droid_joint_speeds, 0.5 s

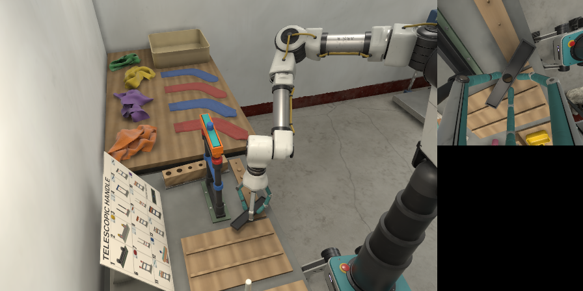R joints 86 32 -124 106 73 -53 -52, 518 -98 52, 2 6 -100, -68 74 3, 37, tips 0 -29 199, 19 14 198, -19 13 198. Torso joints 445. Base. Camera 681 567 951, -5 -76 -65, -100 9 -2

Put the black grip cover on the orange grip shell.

[-0.08, 0.17, 0.07, 0.14, -0.13, -0.16, 0.70, 0.87, 0.000, 0.000, 0.000, 0.001, -0.003, -0.001, 0.000, 0.000, 0.000, 0.001, 0.000, 0.000, 0.000]
